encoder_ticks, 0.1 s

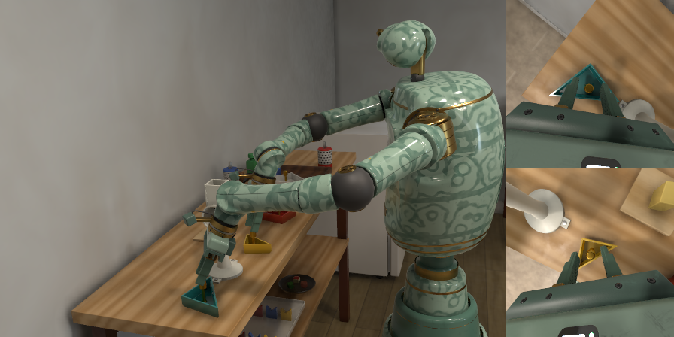R joints 84 -5 -89 67 -142 89 21, 537 109 79, 28 14 -95, 45 -89 0, 40. L joints 85 56 -89 81 -133 69 26, 618 410 78, 45 10 -89, 22 -97 1, 40. Torso joints 341. Base. Camera 275 1587 709, 16 -94 -29, -99 -14 -7
3008,1990,1040,2810,431,3065,2292,40,3009,2685,1031,2966,532,2834,2345,40,341,0,0,2048

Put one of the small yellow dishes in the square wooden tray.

2988,1986,1033,2798,424,3045,2297,40,2986,2677,1033,2951,529,2809,2355,40,341,0,0,2048
